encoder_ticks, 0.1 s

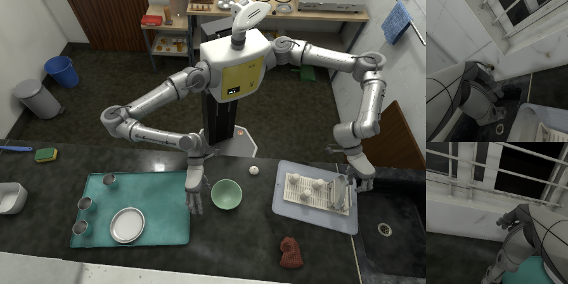R joints 31 87 -22 128 -141 78 -77, 577 -389 226, 49 10 -87, 67 -68 30, 104, tips 9 -10 133, 25 112 135, 6 113 135, -11 113 131. L joints 89 57 -79 89 -131 60 -109, 777 195 235, 32 2 -95, -94 -9 -32, 19, tips 16 -33 134, 26 -68 135, 7 -68 135, -11 -43 71. Torso joints 701. Base. Camera 849 -463 1137, -47 20 -86, 40 91 -1
2405,3037,1802,3508,441,2935,1167,104,9,-10,133,25,112,135,6,113,135,-11,113,131,3057,2699,1152,3064,555,2733,807,19,16,-33,134,26,-68,135,7,-68,135,-11,-43,71,701,0,0,2048

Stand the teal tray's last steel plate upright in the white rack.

2408,3036,1803,3512,441,2940,1168,104,9,-10,133,25,112,135,7,113,135,-11,113,131,3057,2703,1151,3070,548,2734,811,19,15,-33,134,26,-67,135,8,-68,135,-11,-43,71,701,-3,-12,1985
